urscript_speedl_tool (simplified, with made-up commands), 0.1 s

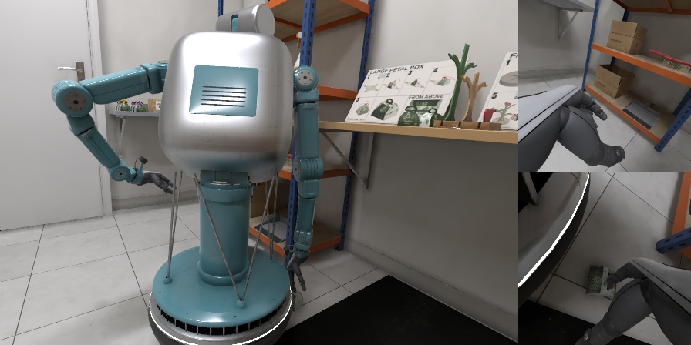R 189 669 946, 17 85 -50, -27 53 80, 96, tips 15 -12 123, 15 105 124, 4 114 125. L -351 314 1062, 81 57 10, 12 0 -99, 34, tips 15 -13 124, 15 -80 126, 7 -44 74. Base. Camera 785, 1 21 98, 100 -5 0

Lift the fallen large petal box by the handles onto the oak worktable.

right: speedl(in_tool([0.000, 0.000, 0.000, 0.00, 0.00, 0.00]), a=5)
right: rq_move(0)
right: set_thumb([0.000, 0.000, 0.000])
right: set_index([0.000, 0.000, 0.000])
right: set_middle([-0.001, -0.024, 0.002])
left: speedl(in_tool([0.000, 0.000, 0.000, 0.00, 0.00, 0.00]), a=5)
left: rq_move(165)
left: set_thumb([0.000, 0.000, 0.000])
left: set_index([0.000, 0.000, 0.000])
left: set_middle([0.000, 0.000, 0.000])
set_base([0.000, 0.000, 0.00])
